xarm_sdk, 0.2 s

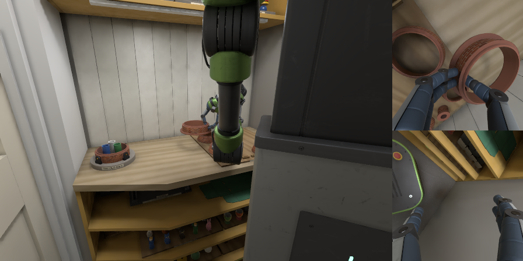R 310 -108 738, 45 8 -89, 89 -4 45, 126, tips 0 -75 146, 12 74 147, -12 74 147. L 479 407 954, -2 29 -96, -7 95 29, 5, tips 0 15 144, 12 -7 146, -12 -7 146. Base. Camera -397 110 1239, 87 37 -32, 39 -92 0
right.set_servo_cartesian([310.1, -107.9, 737.5, 153.4, -5.4, 90.1])
right.set_gripper_position(850)
right.move_thumb(0.0, -74.9, 145.6)
right.move_index(11.5, 73.7, 146.7)
right.move_middle(-11.5, 73.7, 146.7)
left.set_servo_cartesian([478.9, 406.5, 954.0, 163.2, 0.2, -175.9])
left.set_gripper_position(36)
left.move_thumb(0.0, 15.4, 144.2)
left.move_index(11.5, -6.9, 145.6)
left.move_middle(-11.5, -7.1, 146.0)
base.move(0.0, 0.0, 0.0)

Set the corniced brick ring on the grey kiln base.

right.set_servo_cartesian([310.1, -108.1, 737.5, 153.4, -5.4, 90.1])
right.move_index(11.5, 73.6, 146.8)
right.move_middle(-11.5, 73.6, 146.8)
left.set_servo_cartesian([438.4, 461.3, 960.3, 162.1, -0.1, -167.4])
left.set_gripper_position(0)
left.move_thumb(0.0, -7.3, 133.2)
left.move_index(11.5, 9.7, 136.9)
left.move_middle(-11.5, 11.5, 136.7)
